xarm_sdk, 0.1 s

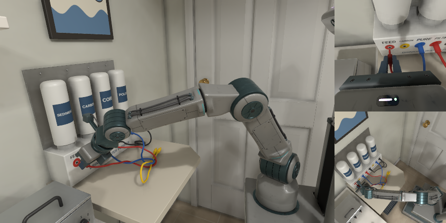R 681 309 81, 71 -10 -69, -14 -99 0, 12. Base. Camera 215 768 424, 33 -90 -29, -94 -33 -6
arm.set_servo_cartesian([681.3, 309.4, 81.5, -179.8, -46.2, -8.4])
arm.set_gripper_position(91)
base.move(0.0, 0.0, 0.0)

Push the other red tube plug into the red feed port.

arm.set_servo_cartesian([685.5, 308.5, 81.3, -179.8, -46.2, -8.5])
arm.set_gripper_position(0)
base.move(-0.1, 0.0, 0.0)
